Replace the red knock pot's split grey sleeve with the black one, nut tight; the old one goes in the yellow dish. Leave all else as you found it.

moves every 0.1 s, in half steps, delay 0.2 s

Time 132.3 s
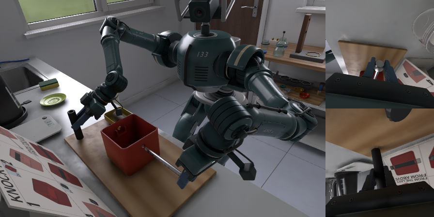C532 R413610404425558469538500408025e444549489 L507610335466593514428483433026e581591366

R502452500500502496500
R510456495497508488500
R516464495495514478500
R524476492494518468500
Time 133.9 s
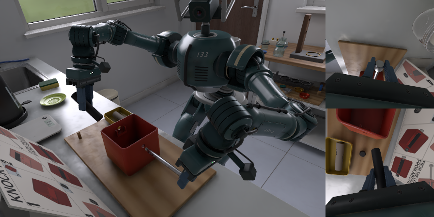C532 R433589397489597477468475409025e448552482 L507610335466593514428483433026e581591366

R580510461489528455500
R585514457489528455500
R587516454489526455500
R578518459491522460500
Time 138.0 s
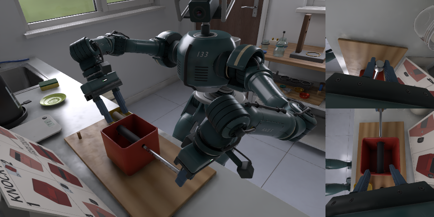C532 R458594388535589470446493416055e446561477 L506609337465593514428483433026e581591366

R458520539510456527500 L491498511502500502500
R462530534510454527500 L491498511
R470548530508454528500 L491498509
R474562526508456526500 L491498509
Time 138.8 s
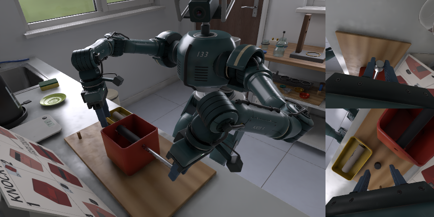C532 R443608403508600497512496401055e445563478 L502609341465592515428483433026e579592366

R496512504500494504500
hold
hold
hold
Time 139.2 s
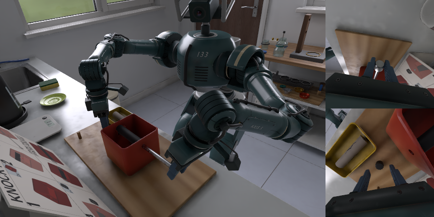C532 R442615404500600500524500403055e444563479 L501609342465592515428483433026e579592366

hold
R500506500 L494498506
R500514500 L489498513
R500526502 L479498523
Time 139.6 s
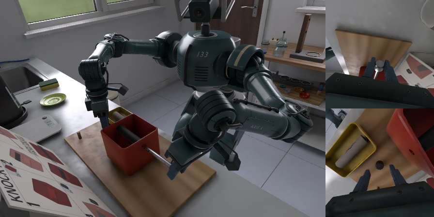C532 R442615404500600500524500403055e444563479 L501609342465592515428483433026e579592366

R500532502 L472500532
R500534500 L468500536
R500530500500500500461 L470498534
R502522500 L476498526
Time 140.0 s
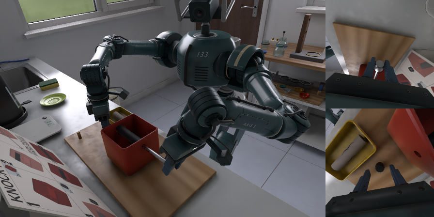C532 R442620404500600500524500403055e443566479 L497609346464592515428483433026e577593366

R500514500 L485498517
L492498506
hold
hold
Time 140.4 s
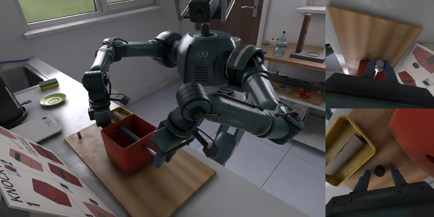C532 R442625404500600500524500403055e442568479 L492609352464592515428483433026e574593366

hold
hold
hold
R500494500 L498500504
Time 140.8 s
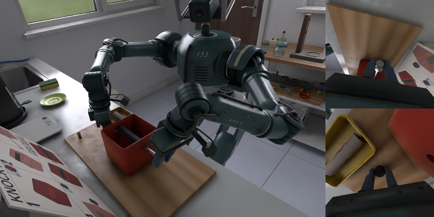C532 R442625404500600500524500403027e442568479 L492609352464592515428483433026e573593366

R500488500 L495500508
R502482500496500494500 L487498515
R506478498489500489500 L481498519500502500500
R508476494479500481500 L479500523
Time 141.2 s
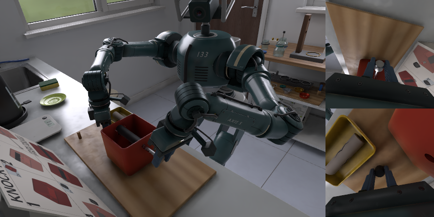C532 R442624404500600500524500403026e443568479 L491609352464592515428483433026e573594366

R511478491470500472500 L479500523500500500500
R513484489464500464500 L479500523
R513486487460500462500 L483500519
R513486487460498462500 L487500515
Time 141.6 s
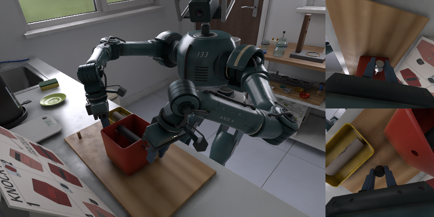C532 R443620403510599489524487404026e438568485 L488609356464592515428483433026e570594367

R513484489459498460500 L489500513498500498500
R513484489459500460500 L489500513
R513482489457500461500e477558550 L491500513
R513480491458500463500 L491500511
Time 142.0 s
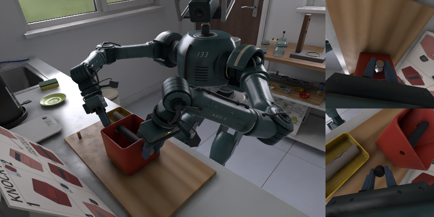C532 R446617400535586462516454413026e429578497 L484609360464592515428483433026e567594367

R509478491460500462500 L493500508
R507480492459500460500 L494500506
R510480493459500460500 L496500504
R510480493460500462500
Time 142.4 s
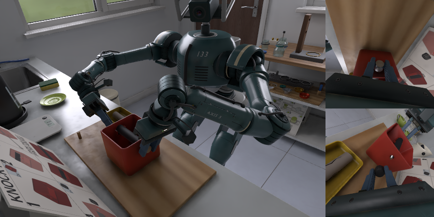C532 R449612398558553438497425434026e426592506 L482609362465593514428483433026e566594367

R508478494462500466500
R508484494468500472500
R508488494477500477500
R508492494487500487500
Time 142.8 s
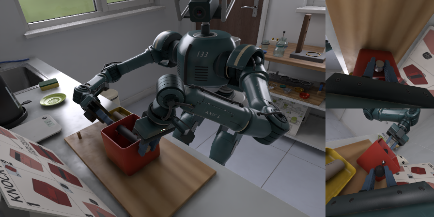C532 R451608397567520428478414455026e428609509 L481609363465593514428483433026e565594367

R508496494496500494500
hold
hold
hold
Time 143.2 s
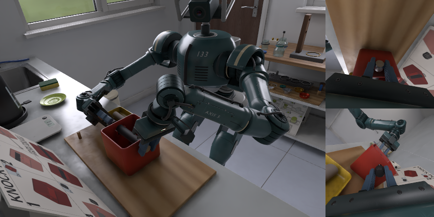C532 R453606395568500426465412468026e431615508 L481609363465593514428483433026e565594367

R502500498
R502500496500498500500
R504500494
R506500494
R508500494
